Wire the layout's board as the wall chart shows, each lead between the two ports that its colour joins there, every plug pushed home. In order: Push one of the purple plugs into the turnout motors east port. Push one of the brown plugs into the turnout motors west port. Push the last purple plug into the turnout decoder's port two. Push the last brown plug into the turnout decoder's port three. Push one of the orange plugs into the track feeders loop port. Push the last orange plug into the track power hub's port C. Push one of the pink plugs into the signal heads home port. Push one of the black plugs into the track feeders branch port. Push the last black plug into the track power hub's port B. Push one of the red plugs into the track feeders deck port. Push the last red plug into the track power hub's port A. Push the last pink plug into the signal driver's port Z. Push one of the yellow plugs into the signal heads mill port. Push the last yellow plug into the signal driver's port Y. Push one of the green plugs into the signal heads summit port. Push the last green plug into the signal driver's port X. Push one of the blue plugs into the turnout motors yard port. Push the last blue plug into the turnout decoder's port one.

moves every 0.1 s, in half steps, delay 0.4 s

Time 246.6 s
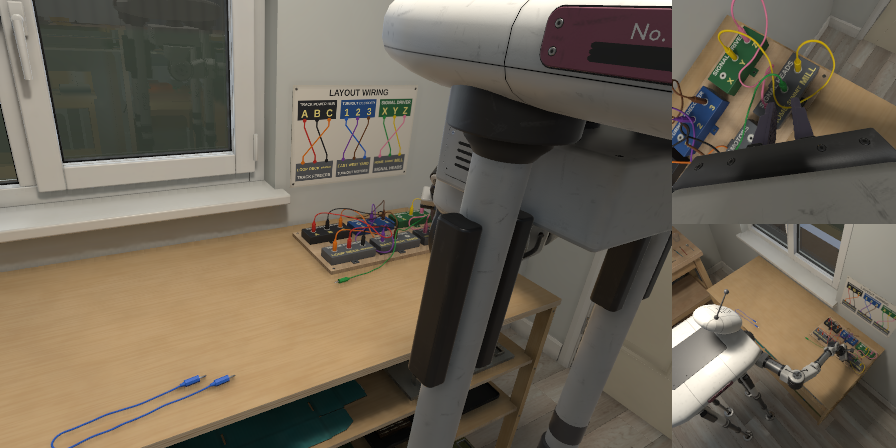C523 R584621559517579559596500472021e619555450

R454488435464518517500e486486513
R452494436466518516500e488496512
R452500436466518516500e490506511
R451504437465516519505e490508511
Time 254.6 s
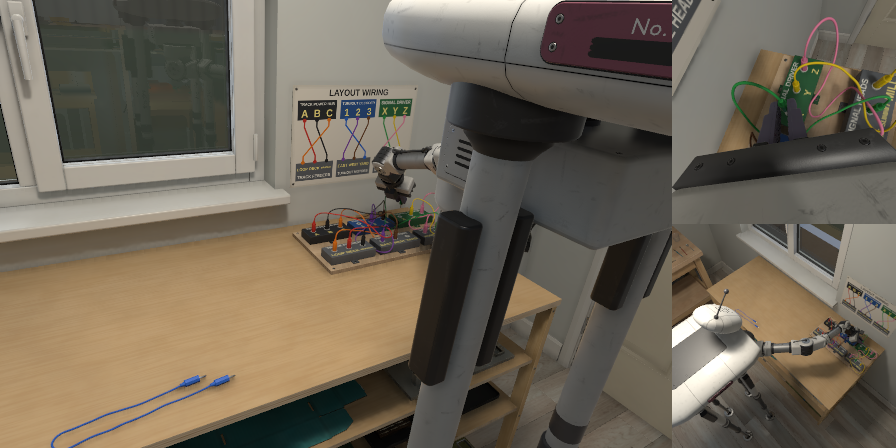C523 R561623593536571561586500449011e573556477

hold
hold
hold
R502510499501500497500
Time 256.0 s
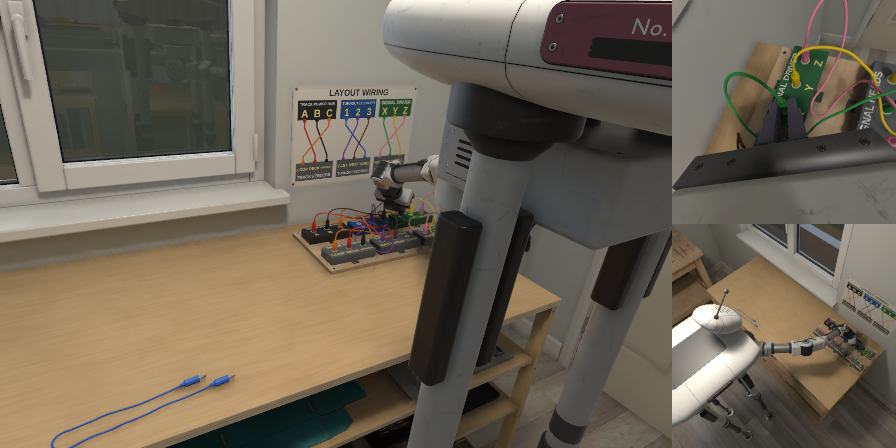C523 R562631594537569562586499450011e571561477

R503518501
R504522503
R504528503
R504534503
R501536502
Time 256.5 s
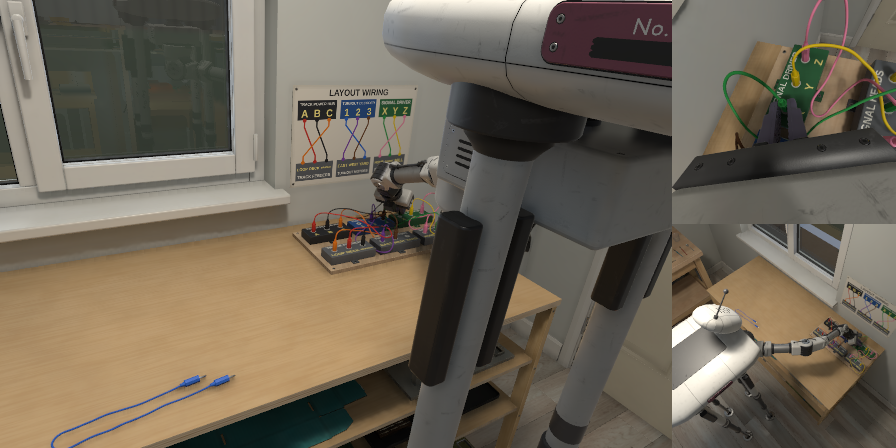C523 R562632594537569563586499450011e571562478

R500534500
R499522498
R500510496
R500506496
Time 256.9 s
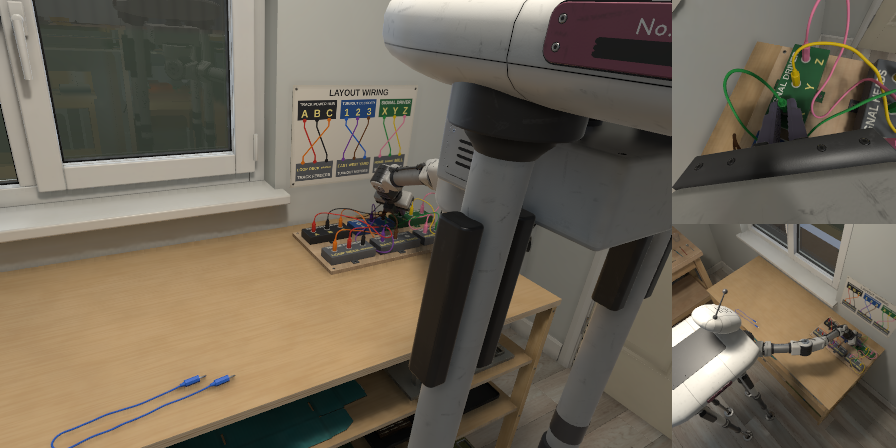C523 R562633594537567564587500450011e570564478

R500504496
hold
hold
R502514499504500498500
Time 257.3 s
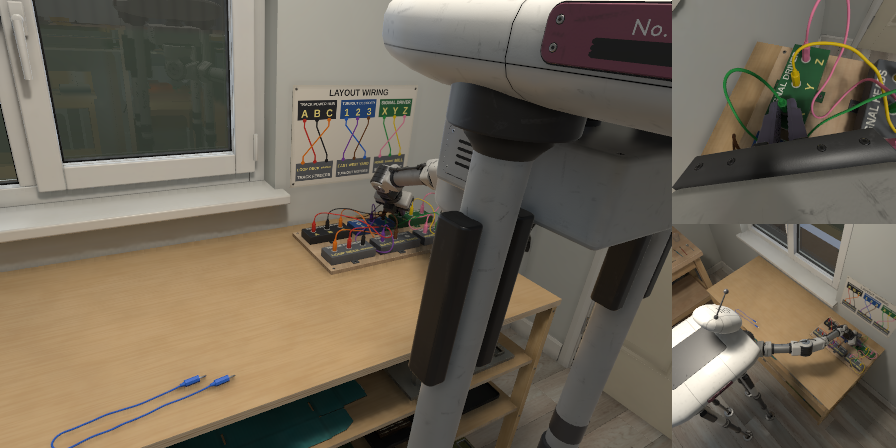C523 R562633594537568564587500450011e571563477

R503524501506500495500e490508502
R502530504
R502536504
R504528503498500501500
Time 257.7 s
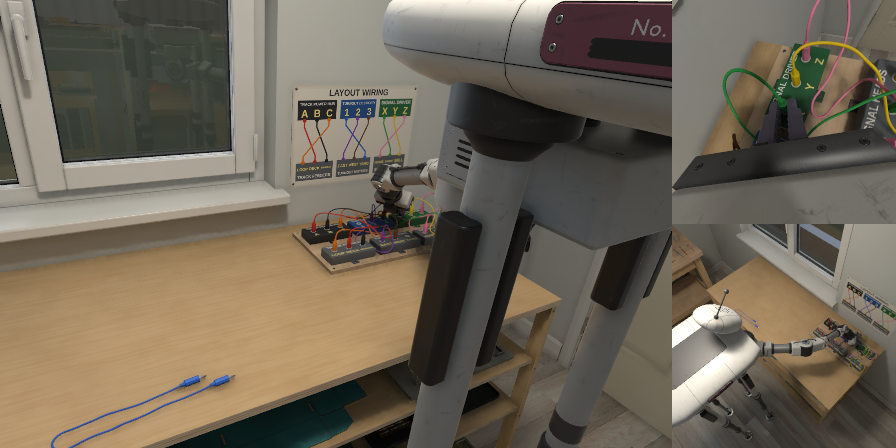C523 R562633594537568563587500450011e571563477

R504530503
hold
R504528503
R503522501
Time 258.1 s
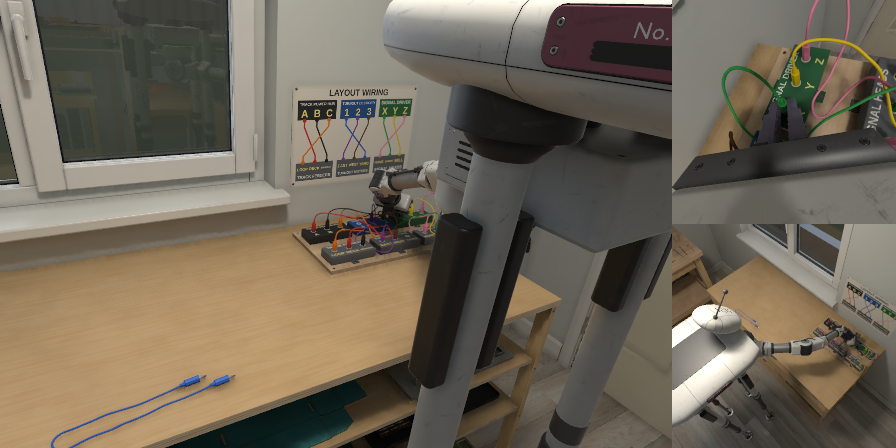C523 R562634594539564566587499450011e570564478

R502514499
R502508499
R501504497
R502502499
hold
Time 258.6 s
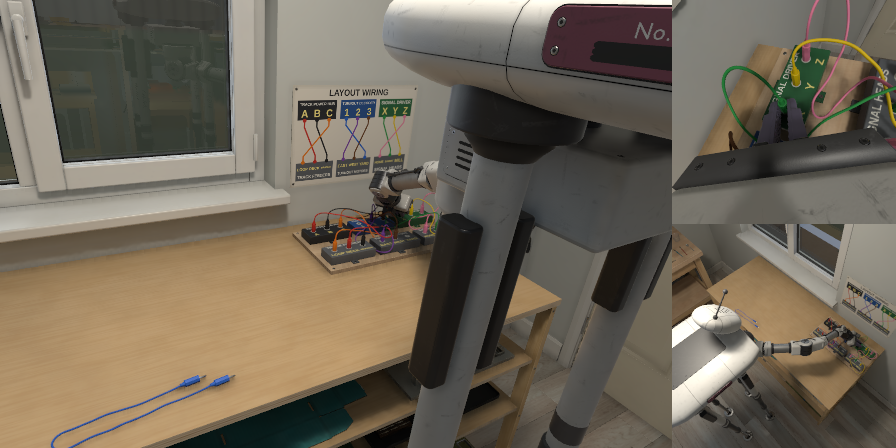C523 R562634594539564567587499450011e570564478

hold
R501500497
R499498498
hold
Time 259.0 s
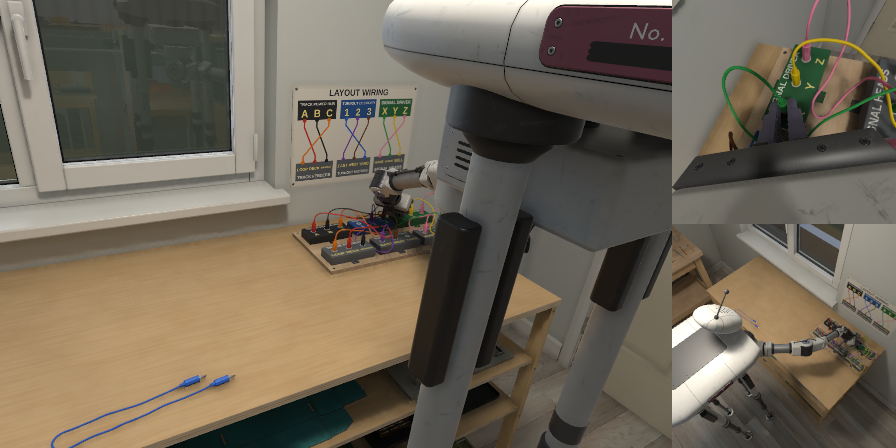C523 R562634594538565566587499450011e571563478

hold
R501498497500500500510
R501500497
hold
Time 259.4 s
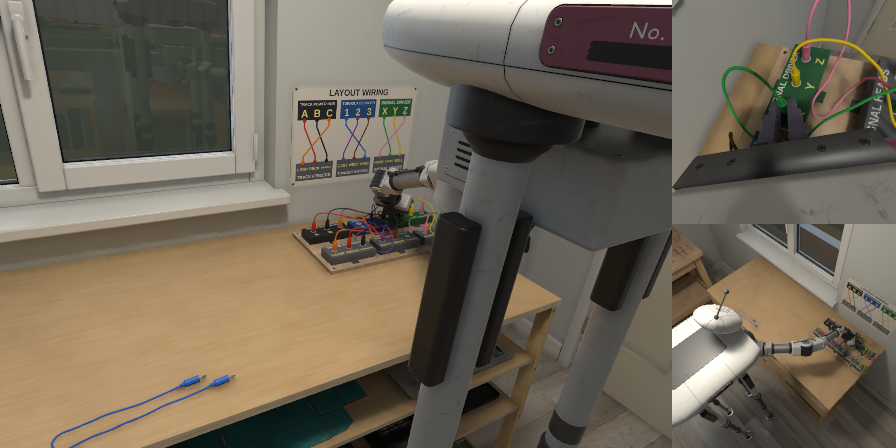C523 R562634594538565566587499450011e571563477

R498498496
R492486488
R485474478
R480462467
R478460462e524454495
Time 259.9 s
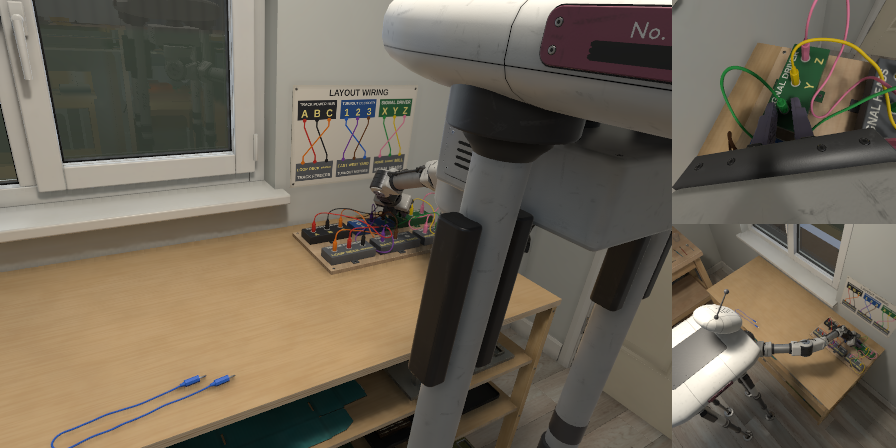C523 R562634594538565566587499450021e572563477

R477460460e523448492
R476460458
R476460458
R477456460
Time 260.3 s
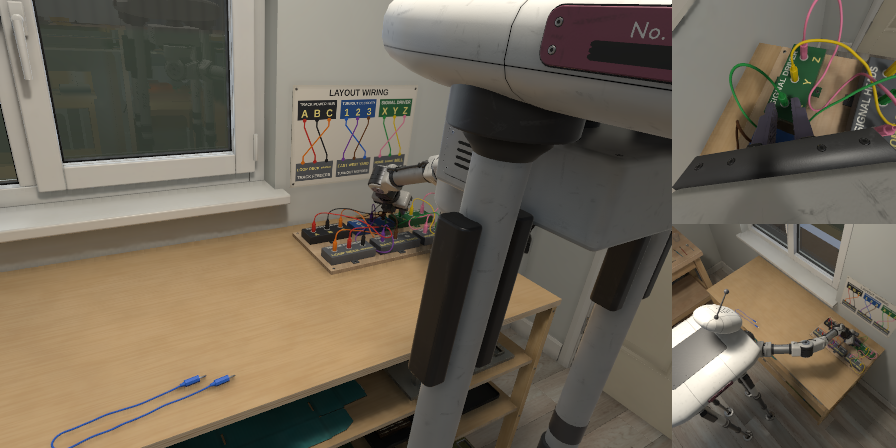C523 R559629590538565566587499450021e576558477

R476458458
R476462458
R477464465
R485470472e504470494
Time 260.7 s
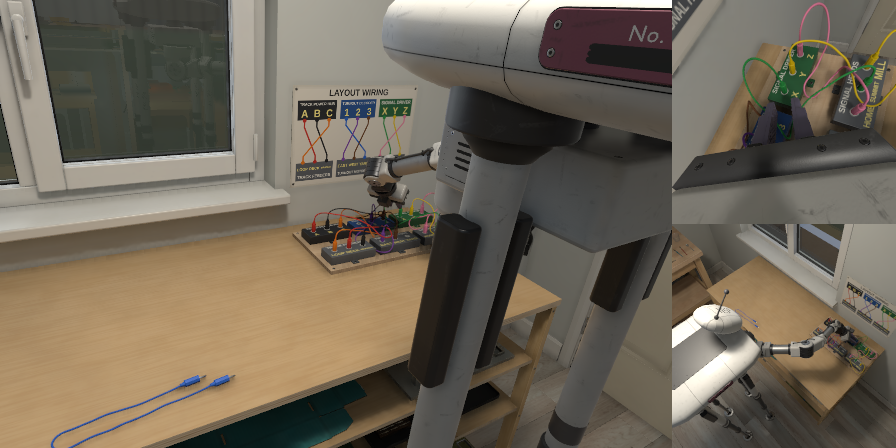C523 R555621581538565566587500450021e580548475

R490484483
hold
hold
hold
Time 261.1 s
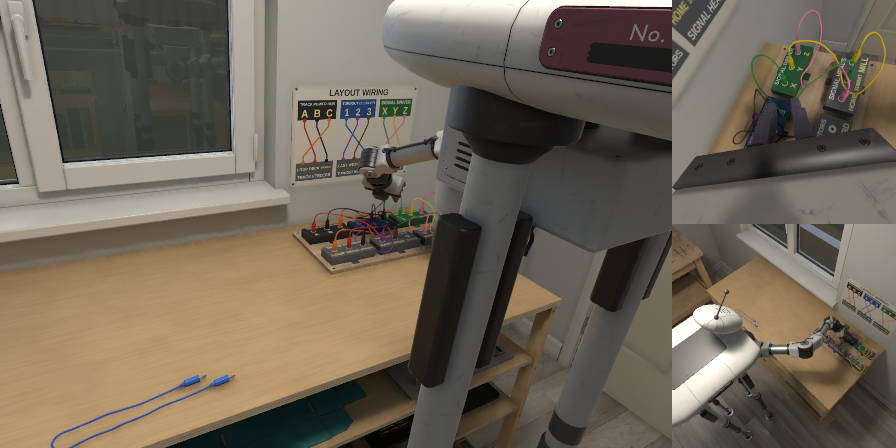C523 R550613573538565566587500450021e584541472

R495494494498498501500
R489488485495492503500
R478480473489482505500
R471476463486474507505
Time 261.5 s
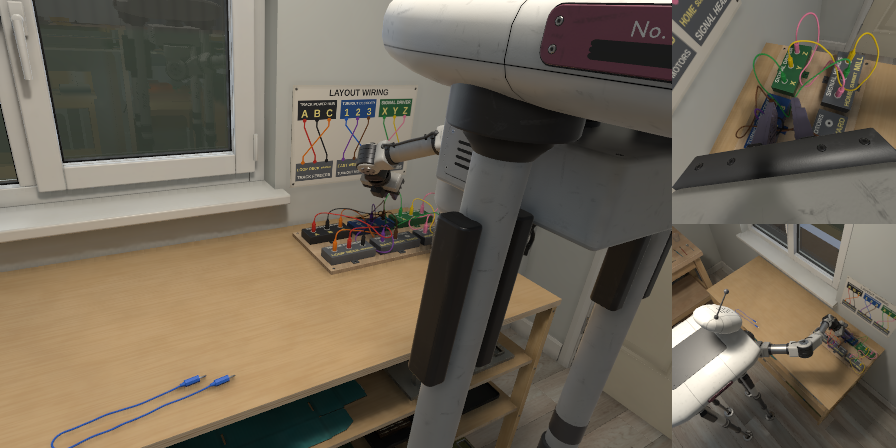C523 R548611571538565566587500450021e584538472

R465474454482468508500e536462472
R461478450479466508500e531462472
R457480445478466506500e531480477
R453484442478466506500e537506480
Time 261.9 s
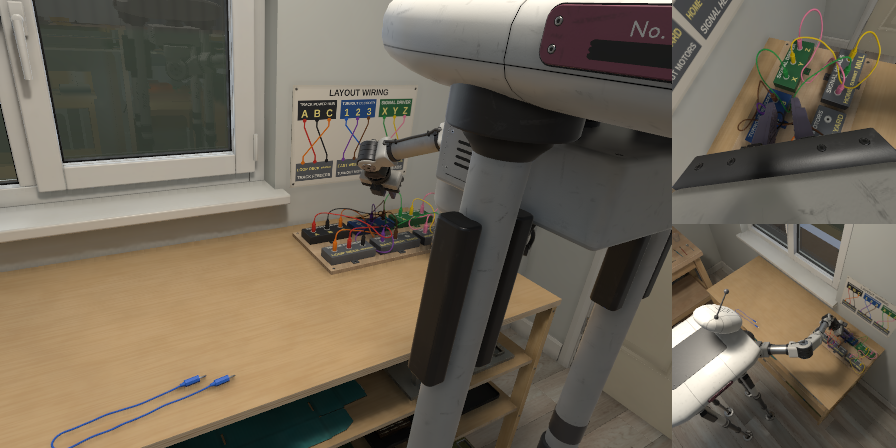C523 R546609568533568565590499455021e586536470

R451488439478466504500e533510485
R452488436477464502500e521500488
R449490433476464500500e511492490
R445492431478466499500e506492493
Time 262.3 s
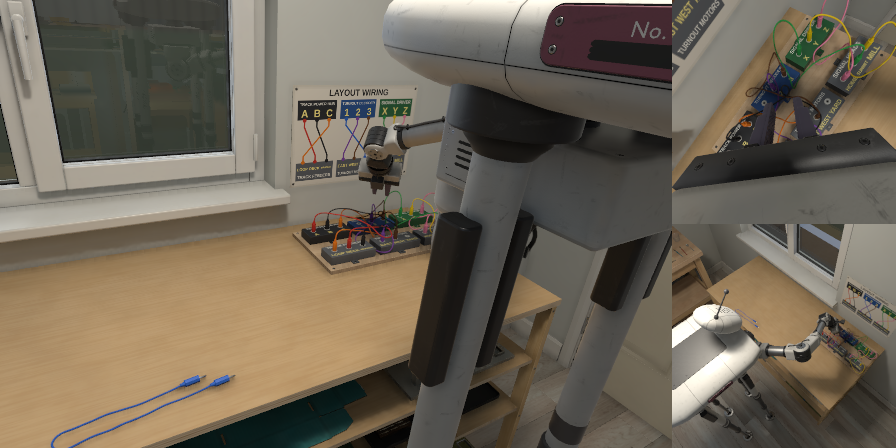C523 R538604558515578561597499477026e593530465

R445496429478466499500e497494499
R444498427477466498500
R443498425478464495500
R439500422478464495500e481500511
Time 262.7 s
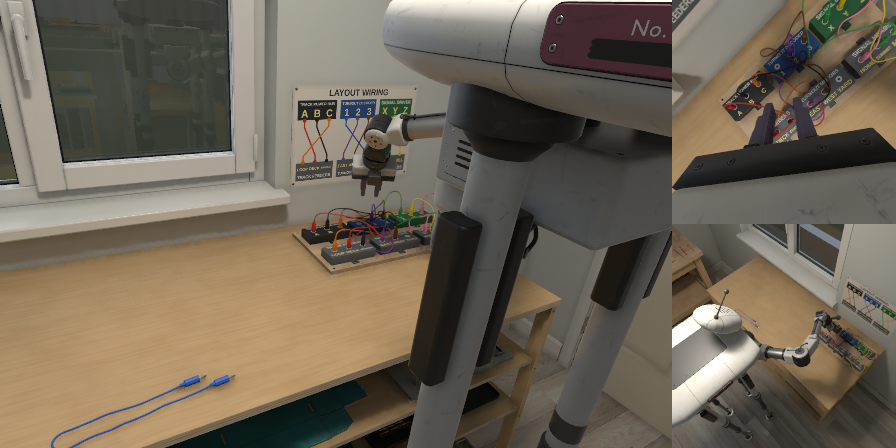C523 R528601545500587549600499502026e598530462

R439502422479466492500e474498515
R438504421478466490500e467500520
R438506419480466490500e462502522
R438508419480466490500e454502524
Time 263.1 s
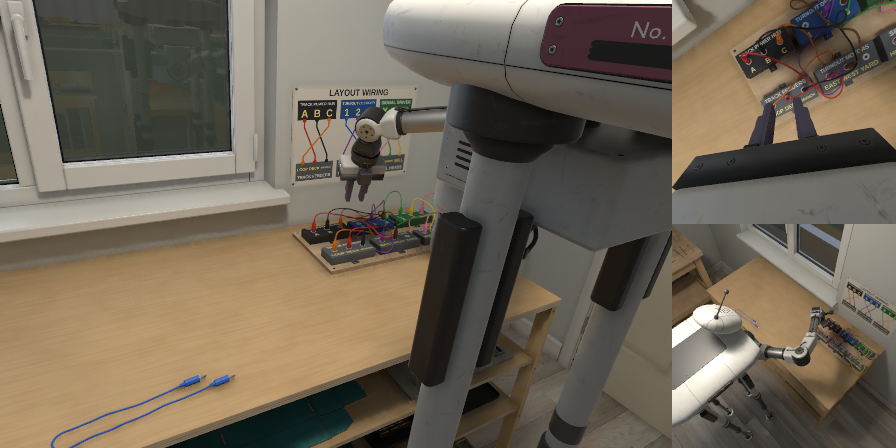C523 R517601530491594534596499526026e597529463

R437510417481466487500e447502525
R437510417481466487500e438504527
R437512417482464486500
R438514419484464485500
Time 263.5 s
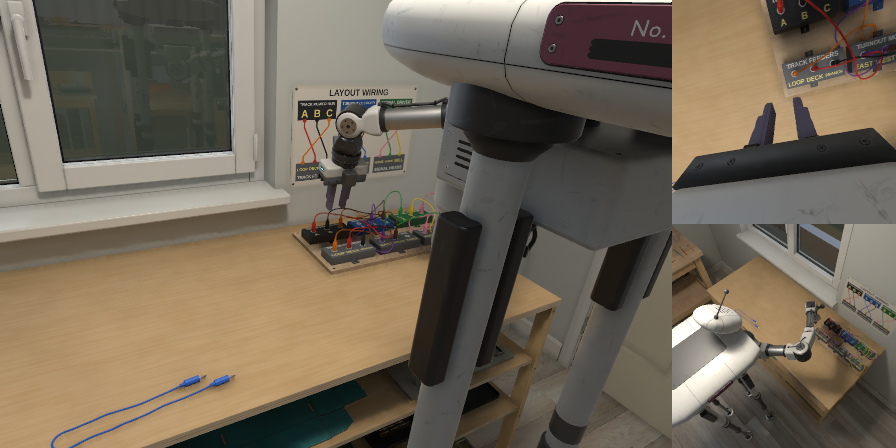C523 R504601514491598518587499549026e591529466

R437514417485466483500e419508525
R437516417485466483500e408506521
R438516419487466482500e407508517
R440518420487466482500e402514513
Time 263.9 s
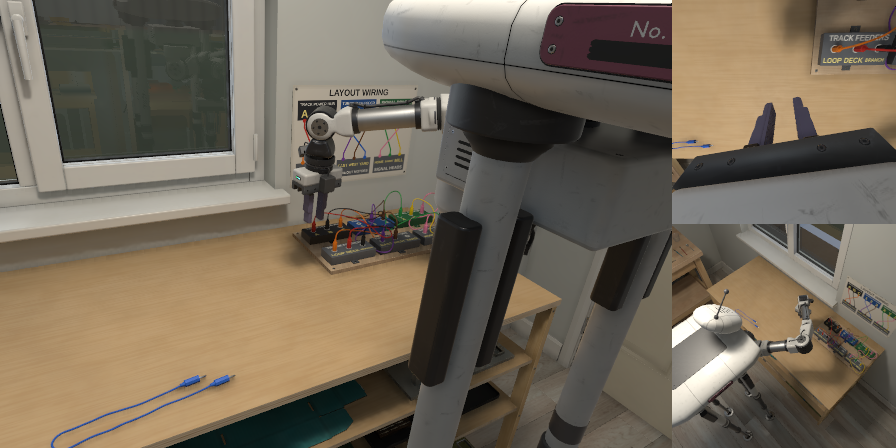C523 R491603497497600503572500569026e579530471

R440518420489466481500e393516508
R438518421491466480500e388518502
R439518422492466479500e389516495
R442520423492466479500e385516485
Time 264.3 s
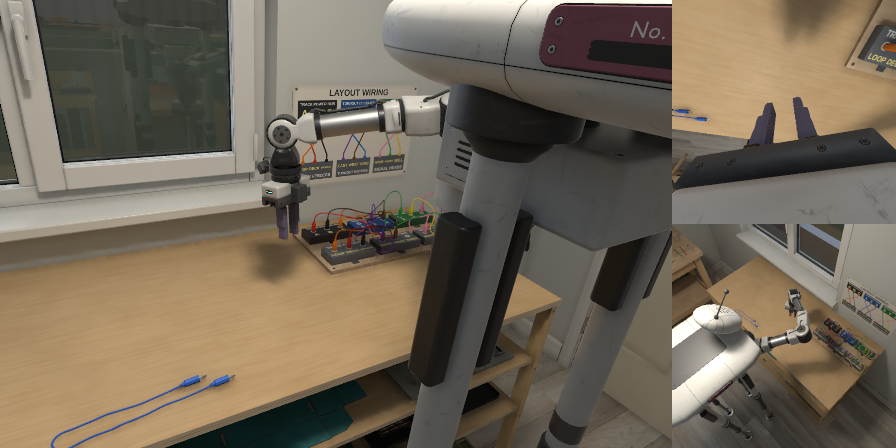C523 R478607480510599494553500585026e561532476

R445522426494466478500e384508475
R446522428497464479500e385512468
R447522430497464479500e389518461
R448522432499466478500
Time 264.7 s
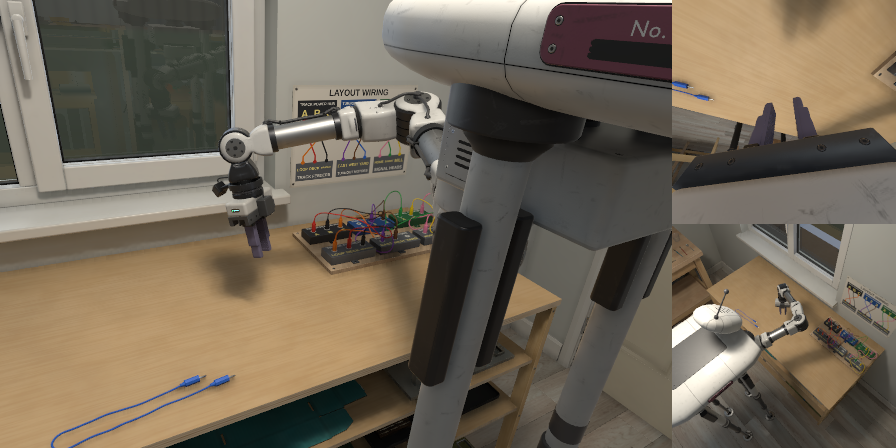C523 R466610464526596492531500595026e539535476

R450522435501466478500
R453522438501466479500e397526440
R457522441503466479500e404518432
R459524442505464478500e405506419
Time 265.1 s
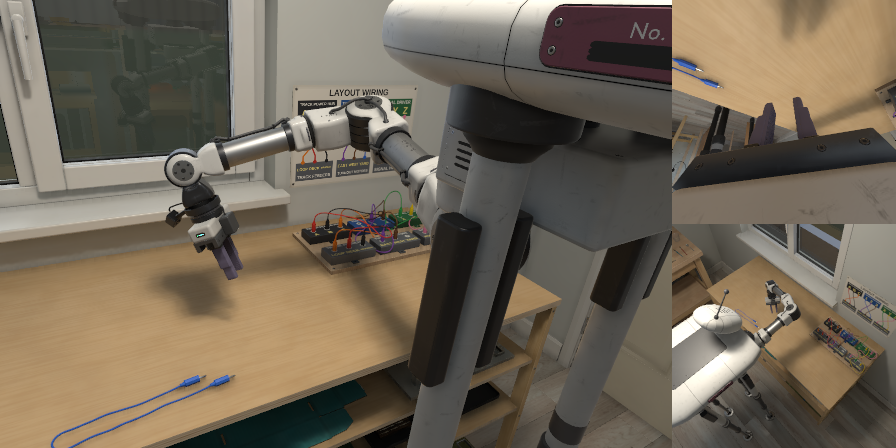C523 R455615449542591497507500600026e515538470

R461524445506464480500e411504414
R461522450507466481500e423514417
R465522454509466481500e433526419
R468524455509466481500e440534420
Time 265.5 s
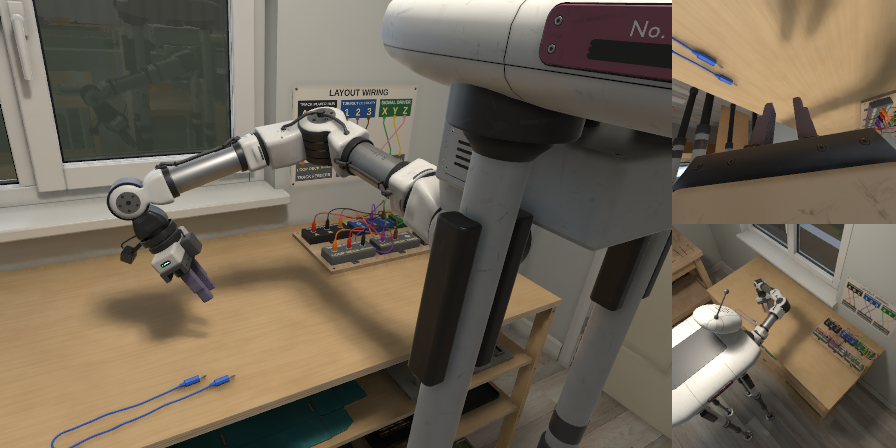C523 R445619436555583510483500598026e494543458

R470526455509468482500e449532420
R472530454509472487500
R478534457507482492500
R486534465503492496500
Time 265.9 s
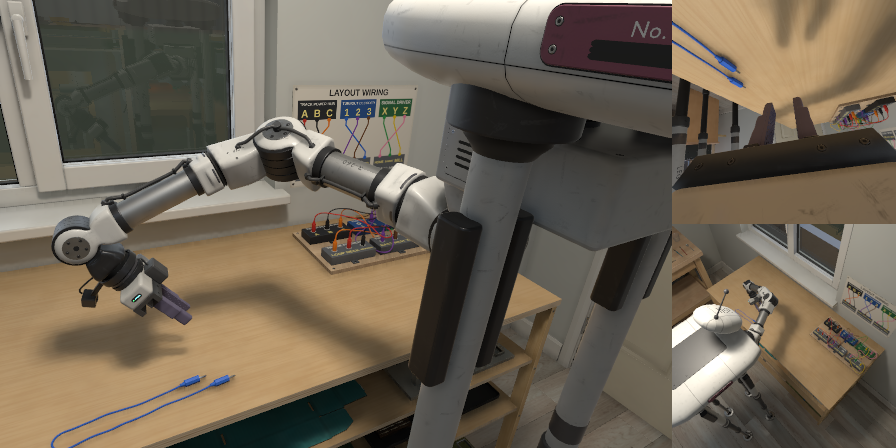C523 R437624425562573528459500591026e478546440

R495526480
R500516491
hold
hold
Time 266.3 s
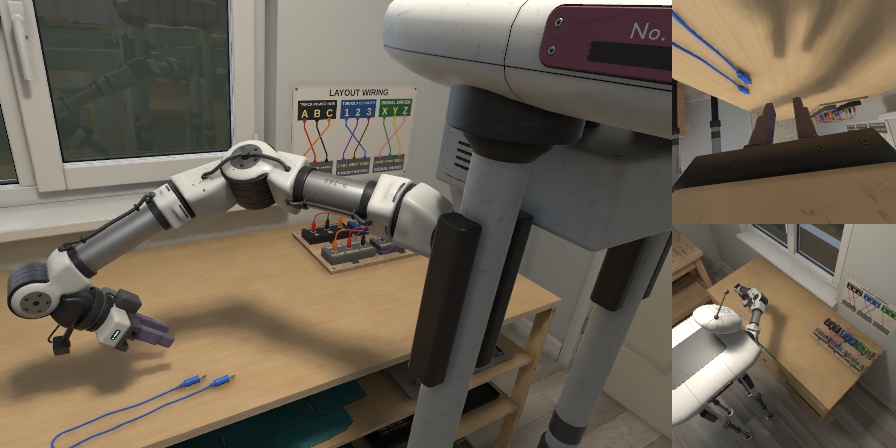C523 R432630416563565544443500582026e469554425

hold
R514502493
R532508487
R549518482500498500500
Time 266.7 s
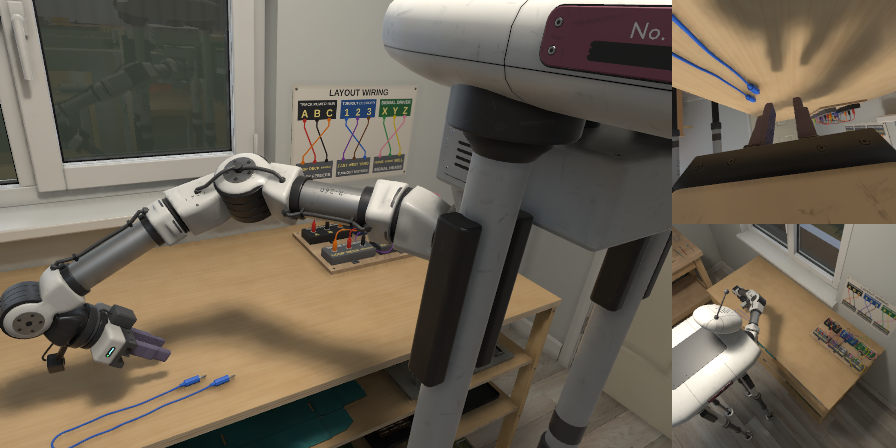C523 R431634413563564545442500581026e468557422

R556526478e509498524
R550536479500498500500e507504514
R535540486e503512505
R520538491
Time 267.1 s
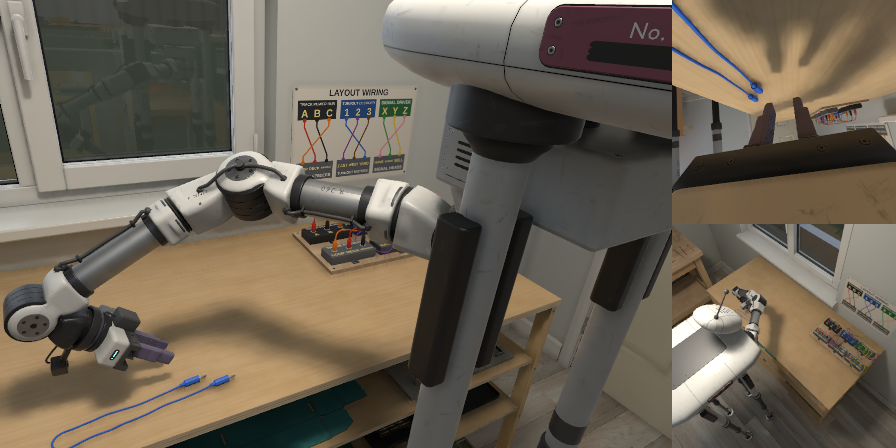C523 R434634412562564545442500581026e468556424

R509530496
R504520498
R502514499
hold
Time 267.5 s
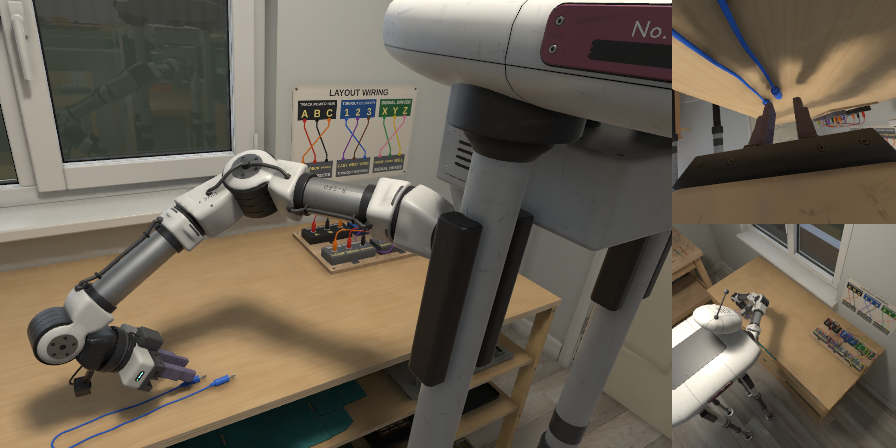C523 R444641408561564546440500580026e470557428

hold
R500506500
R500502500498500501474
hold
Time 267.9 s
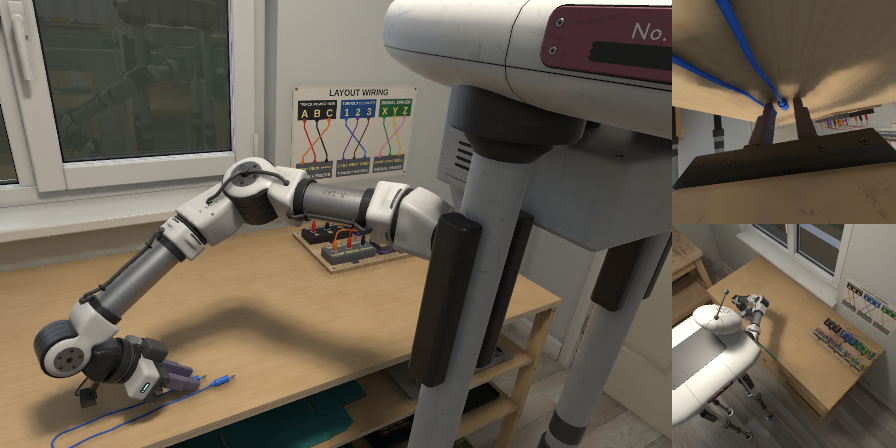C523 R445645408562564546441500580026e470560427

hold
hold
hold
hold
R502500499
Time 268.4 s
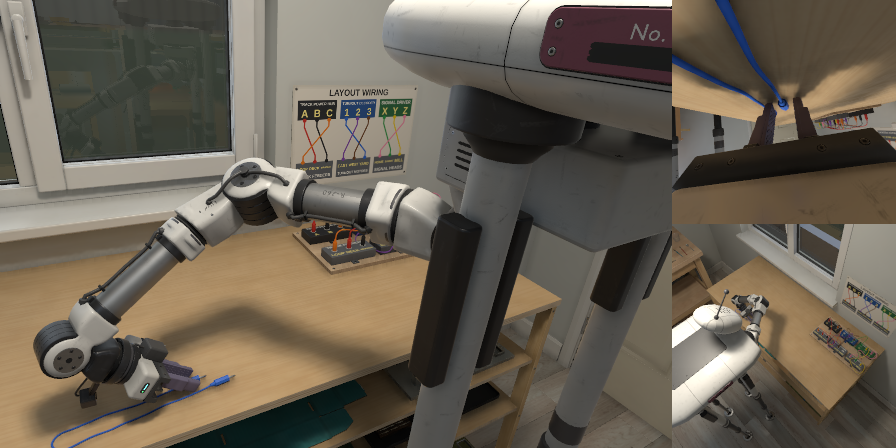C523 R445645408562564546440500580024e470560427

R503490501
R508476503498502501500
R523458511495510504500
R540446519493518510500e538448566
R553446528492528515500e554438583
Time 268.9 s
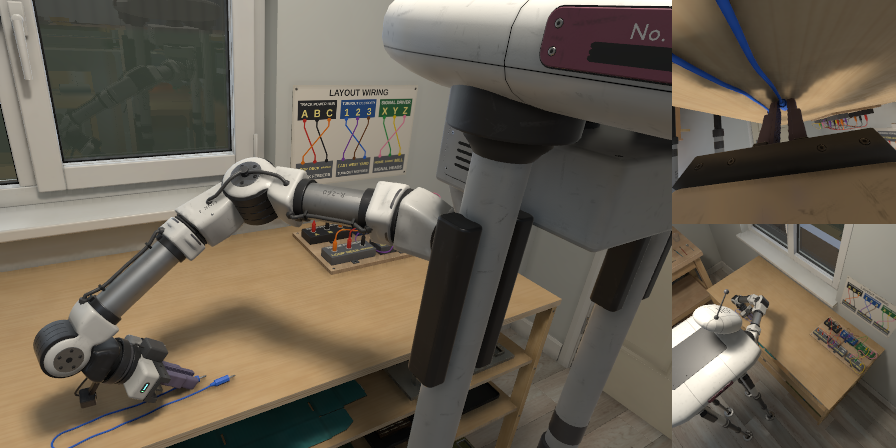C523 R445645407562564546440500580011e470560427

R561454531491532518500e568442589
R568462537491536518500e584448593
R574464540491536519500e599448593
R578464545491536519500e612448589
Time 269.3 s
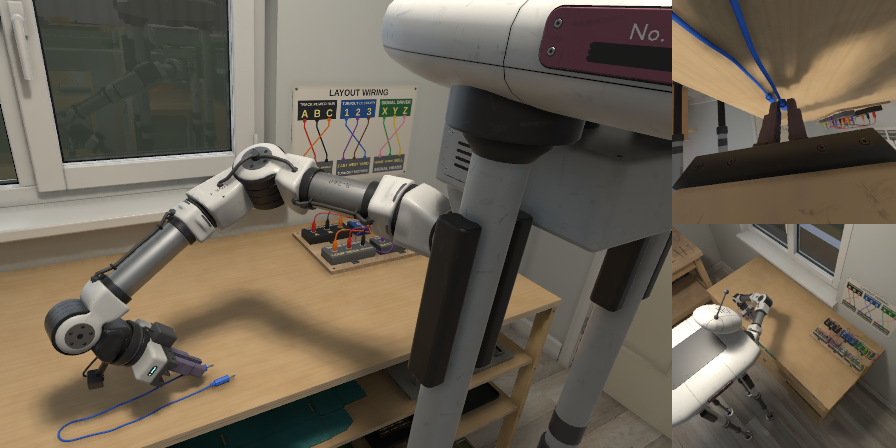C523 R449638409562568540445500584011e474553435

R586466550494536520500e627446582
R588468556494536520500e637448571
R590470560496534520500e656466568
R589472562498534519500e668488561
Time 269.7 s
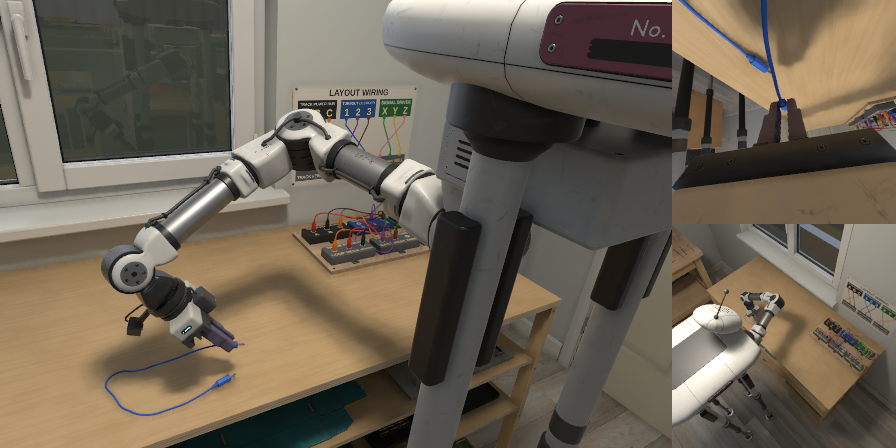C523 R463629417559578522466499594011e490542454

R590474564500534520500e672486541
R587476567500532520500e680500526
R586476570502530519500e681502508
R585480573502530519500e673496487
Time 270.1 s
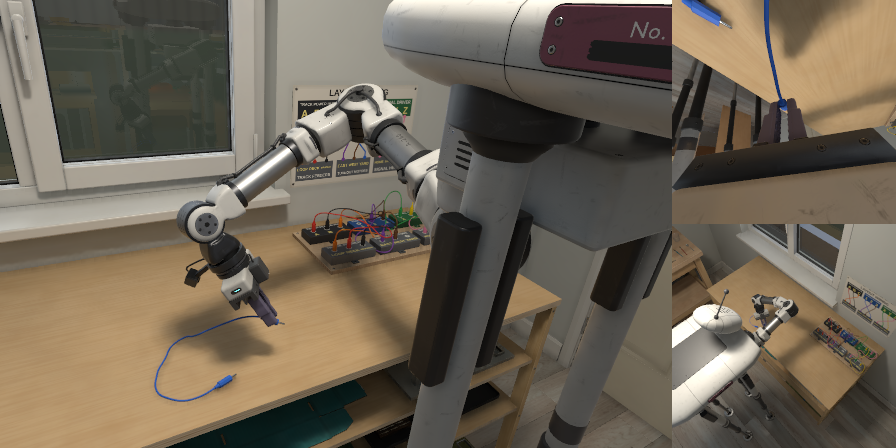C523 R480622428550587505490500600011e518532470

R585480573504532518500e665478467
R584482575506532517500e663502457
R581482579507530519500e656526447
R578484582507530519500
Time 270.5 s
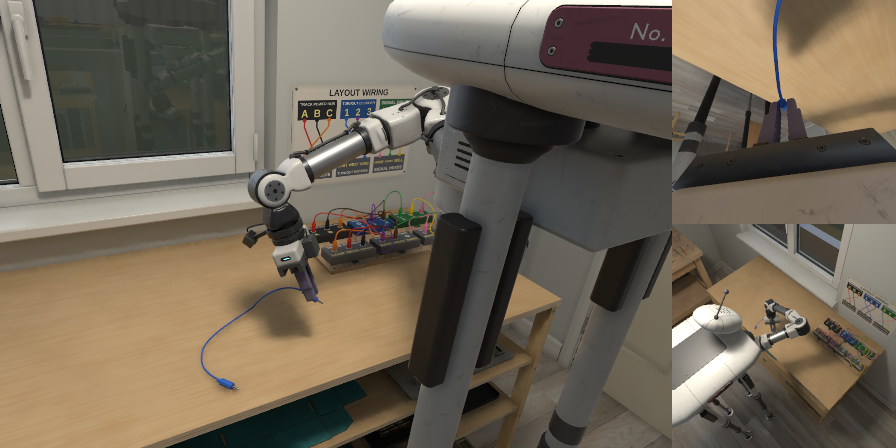C523 R498617441537593495513500599011e555531476

R577486585508532518500
R577488588510532517500
R574488591512532516500e586504429
R572488592512534516500e571504434
